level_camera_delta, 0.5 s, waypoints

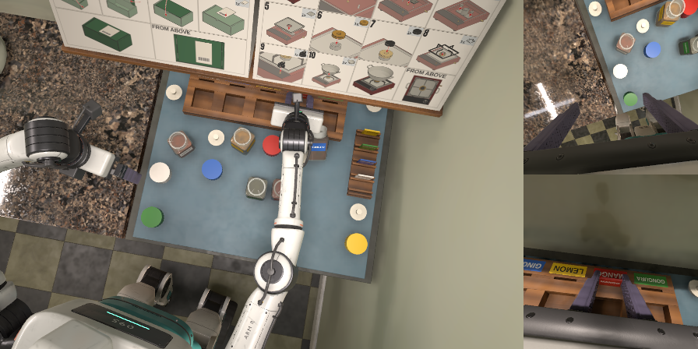R 118 1082 397, 14 69 71, 98 0 -19, 43. L -340 879 149, 0 100 0, 93 0 -36, 128. Base. Camera 1158, 1 99 15, 100 -1 0

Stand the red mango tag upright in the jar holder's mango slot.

R499502500500500500490 B500500500
